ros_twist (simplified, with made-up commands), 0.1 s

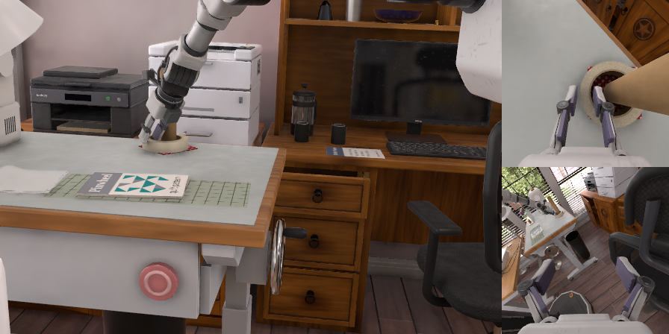R 506 -351 1184, 47 81 -36, 74 -58 -35, 96. L 702 661 969, 46 37 -81, 63 -78 0, 27. Camera -701 504 1287, 96 -7 -27, -6 -100 4

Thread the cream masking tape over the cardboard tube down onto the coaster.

right_twist: {linear: {x: 0.000, y: 0.000, z: 0.000}, angular: {x: 0.00, y: 0.00, z: 0.00}}
right_gripper: {position: 0.096}
left_twist: {linear: {x: -0.048, y: -0.031, z: 0.049}, angular: {x: 0.00, y: 0.00, z: 0.00}}
left_gripper: {position: 0.027}
